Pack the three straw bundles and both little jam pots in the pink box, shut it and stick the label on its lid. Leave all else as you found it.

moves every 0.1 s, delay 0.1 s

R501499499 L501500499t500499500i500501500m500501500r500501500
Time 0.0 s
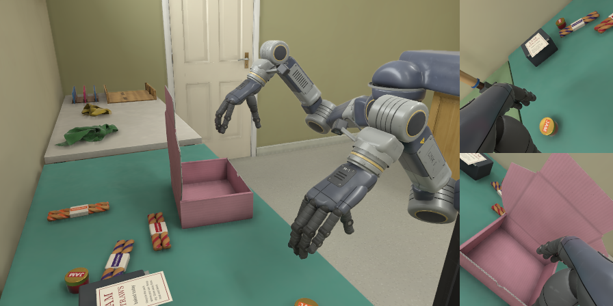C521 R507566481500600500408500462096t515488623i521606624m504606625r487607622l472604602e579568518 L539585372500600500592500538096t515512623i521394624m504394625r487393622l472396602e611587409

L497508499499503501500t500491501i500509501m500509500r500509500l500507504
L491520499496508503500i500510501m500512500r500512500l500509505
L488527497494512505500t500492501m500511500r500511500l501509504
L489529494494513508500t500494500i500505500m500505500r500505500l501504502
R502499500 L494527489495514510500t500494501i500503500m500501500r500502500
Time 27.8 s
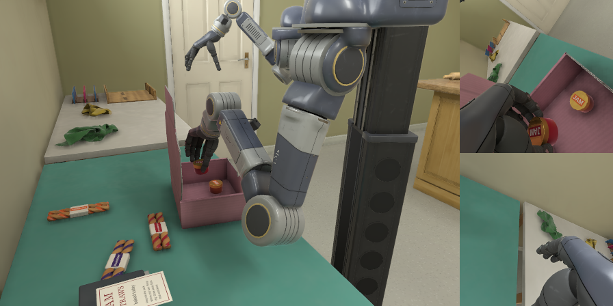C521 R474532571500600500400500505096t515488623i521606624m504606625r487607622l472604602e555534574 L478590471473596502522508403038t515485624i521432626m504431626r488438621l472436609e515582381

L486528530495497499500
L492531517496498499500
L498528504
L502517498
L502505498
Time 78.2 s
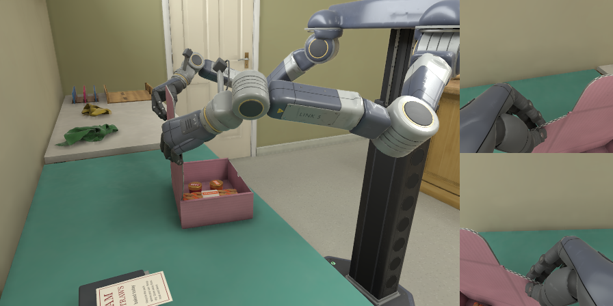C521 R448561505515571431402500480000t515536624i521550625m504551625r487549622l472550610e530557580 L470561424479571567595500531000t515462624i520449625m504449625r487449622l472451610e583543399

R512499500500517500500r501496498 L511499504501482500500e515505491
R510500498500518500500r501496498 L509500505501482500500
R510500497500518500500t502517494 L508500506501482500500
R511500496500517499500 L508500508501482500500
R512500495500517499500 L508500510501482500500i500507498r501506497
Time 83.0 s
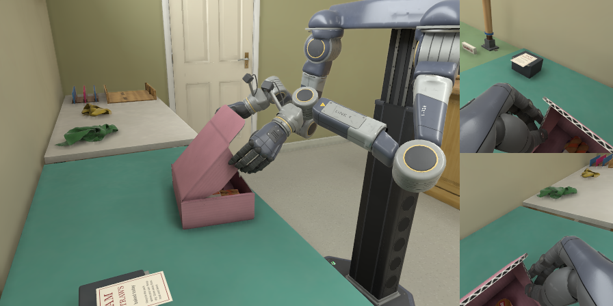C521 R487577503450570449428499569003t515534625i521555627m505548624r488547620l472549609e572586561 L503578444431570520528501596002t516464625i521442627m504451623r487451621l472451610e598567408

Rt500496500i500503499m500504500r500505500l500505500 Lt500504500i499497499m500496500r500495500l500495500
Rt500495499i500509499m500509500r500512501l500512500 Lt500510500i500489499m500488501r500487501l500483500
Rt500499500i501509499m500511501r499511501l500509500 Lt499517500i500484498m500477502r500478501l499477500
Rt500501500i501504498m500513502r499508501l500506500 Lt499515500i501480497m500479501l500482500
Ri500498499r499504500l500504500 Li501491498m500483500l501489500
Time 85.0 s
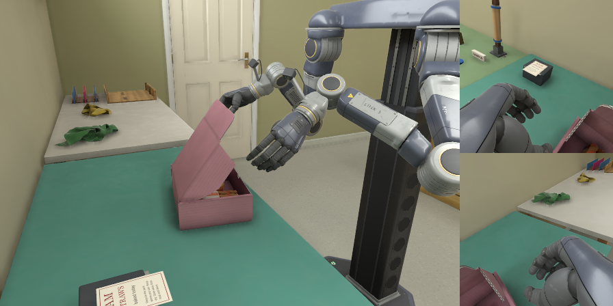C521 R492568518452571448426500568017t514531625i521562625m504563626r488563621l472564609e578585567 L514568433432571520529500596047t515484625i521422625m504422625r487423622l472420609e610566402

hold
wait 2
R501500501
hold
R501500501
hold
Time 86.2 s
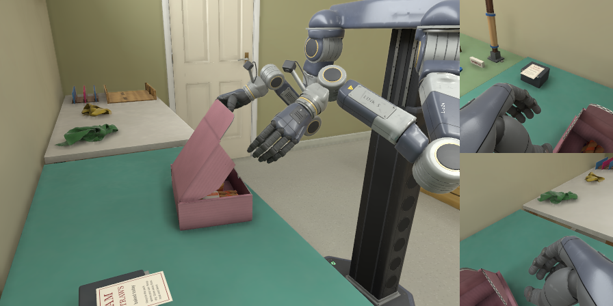C521 R486571516457571445421500562017t514531625i521562625m504563626r488563621l472564609e575585568 L515563435437575520535505593047t515484625i521422625m504422625r487423622l472420609e604562400

R465510492501483501500 L501469518485511497500e469470494
R465509492501483501500 L500472517485511498500e472470496
R464509492501483501500 L498477517486511499500e476473499
R462510492501483501500 L495482518486511499500
R459513490502483501500 L491486519486511498500
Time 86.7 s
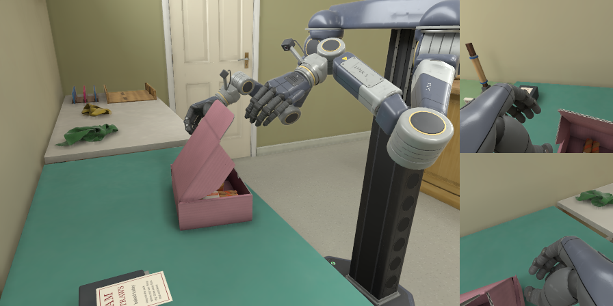C521 R467577510476573436406498533017t514531625i521562625m504563626r488563621l472564609e557576582 L515547444444583510554527580047t515484625i521422625m504422625r487423622l472420609e588546397

R457517488502483501500e458470509 L489489521486511498500
R460522484501484501500e458471500 L487493523486511498500
R465527480501484500500 L487495526486511498500
R471529476502484500500 L487496531487512497500e477481516
R475529474502484500500 L487496535488513497500e477481520
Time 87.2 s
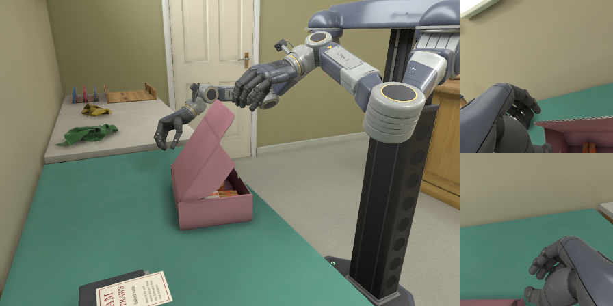C521 R446589501498574433400498501017t514531625i521562625m504563626r488563621l472564609e536561584 L508542456449586498571543556047t515484625i521422625m504422625r487423622l472420609e575535402

R480529472502484500500 L488496539489513497500e478483521
R488528471502484500500 L490496540489513497500e479484524
R502523474501487500500 L492496538489513499500e483487521
R512516481501492500500 L495496532491511501500e487488519
R511508490 L499497518495506501500
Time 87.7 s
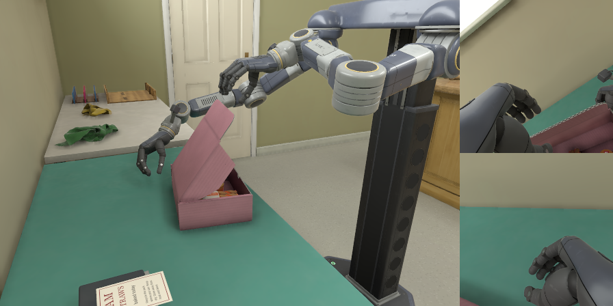C521 R438604486518576438404500472017t514531625i521562625m504563626r488563621l472564609e522556565 L501540477453588490584548526047t515484625i521422625m504422625r487423622l472420609e563525414

L501498505499502501500
hold
hold
R501499500500499500500 L501500499
hold
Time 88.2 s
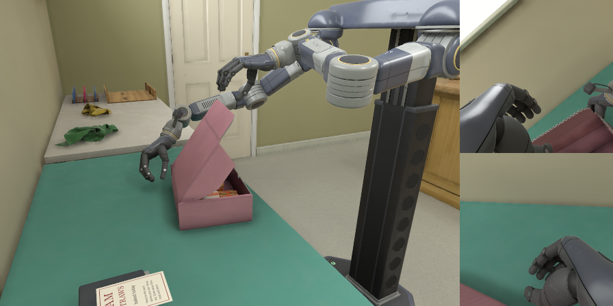C521 R441606484520577439405500469017t514531625i521562625m504563626r488563621l472564609e522557563 L500540482452587488584550520047t515484625i521422625m504422625r487423622l472420609e561523417

R503499499 L499504499499500502500t500494499i500505500m500504500r500505500l500506500
R506499498 L495513498499500505500
R509500498 L493518497499500506500t500494500i500505500m500504500r500505500l500506500
R509500498 L492516497499500506500i500504500m500504500r500505500l500506500
R507500499 L492514497499500505500t500497500i500504500m500504500r500505500l500506500
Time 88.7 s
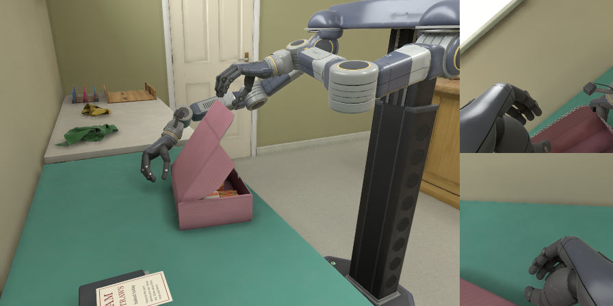C521 R443607484521576439405500468017t514531625i521562625m504563626r488563621l472564609e523558564 L497545481447584487581555519037t515479624i521427625m504426625r487427622l472426609e562527416

R504499499 L492514498499500503500t500496500i500504500m500504500r500505500l500505500
L494510498500500502500t500496500i500504500m500504500r500505500l500505500e501502500
L499505499t500496500i500504500m500504500r500505500l500505500
L501500499500500501500t500496500i500504500m500504500r500505500l500505500
Lt500496500i500504500m500504500r500505500l500505500
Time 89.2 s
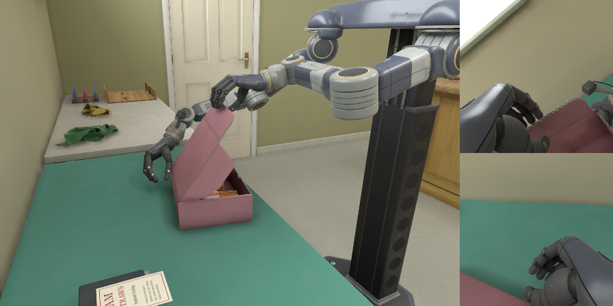C521 R444607483521577439405500468017t514531625i521562625m504563626r488563621l472564609e524559565 L493551480442580486578559518025t515473624i521434625m504433625r487436622l472435609e563529416

Lt500496500i500504500m500504500r500505500l500505500
Lt500496500i500505500m500504500r500505500l500505500
Lt500496500i500505500m500504500r500505500l501505500
Lt500495500i500505500m500504500r500506500l501505500
Lt500495500i500505500m500504500r500501500l500504500
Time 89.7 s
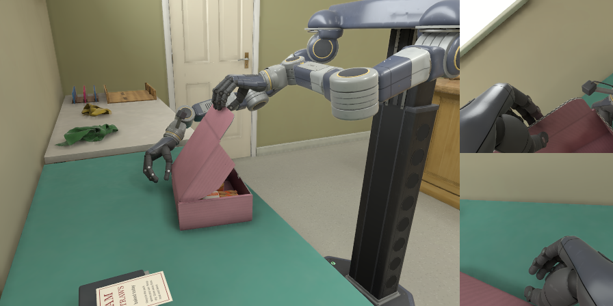C521 R444607483521576439405500468017t514531625i521562625m504563626r488563621l472564609e524559565 L493551480442580486578560518012t515467624i521441625m504439625r487443622l472443609e563529416

Lt500495500i500505500m500504500l500503500
Lt500495500i500505500m500504500
Lt500495500i500504500m500504500l501500500
L503501500499500504500t500500499i500501499m500504500
L505503500497500511500t500497499i500503499m500499500r500501500
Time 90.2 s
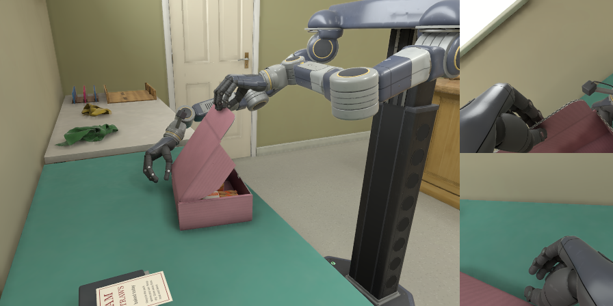C521 R444607483521576439405500468017t514531625i521562625m504563626r488563621l472564609e524559565 L493551480442580486578560518001t515462625i521446626m504445625r487444622l472446609e563529416

L507505501497500516500t501487496i499507498m500501499r500502499
L508506501497500517500t502478492i499512496m500503498r500503499
L509507501496500517500t503473488i499516493m500506497r501504499l500502499e500507504
L509508501496500517500
Rt501500499 L508509501497500518500
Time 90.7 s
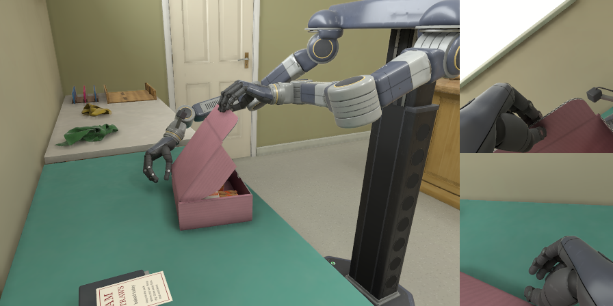C521 R444607483521576439405500468017t514531625i521562625m504563626r488563621l472564609e524559565 L495553481423561482559580513000t515460624i522448626m504446625r487446622l473444610e563534417

L508510501497500518500
Rt501500500 L508512501496500517500
L508513501496499517500l500504499
Rt500498501 L507515501497499518500e504522512
L505516500497500518500e509528511
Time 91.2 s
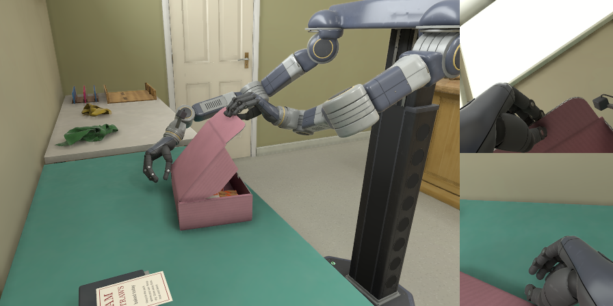C521 R444607483521576439405500468014t515533624i521562625m504563626r488563621l472564609e524558565 L499557482407531478530595506000t516460625i525448626m504447625r488446622l473443610e564541421

Rt500496501 L503519500497500516500e511528510
L502523499498500513500i494516493r500504498l501506498e513529512
Rt501494501 L498526498499500509500e514528511
Rt502493501 L493527497e514524510
Rt502492501 L491522497500499500500t504476489m501507497l503503499e510517507
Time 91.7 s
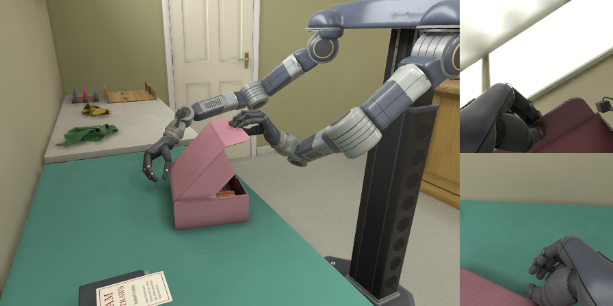C521 R444606484521576439405500468012t514535624i521562625m504563626r488563621l472564609e524558565 L502566482403504478504600501000t514459624i519447626m504446625r487446622l472445609e570555427

Rt502491501 Li502517493l500499500e505508504
Rt502490501 L496504498
hold
Rt503490502
Rt503490502 Lt501478491i496514494m500505498r500501500
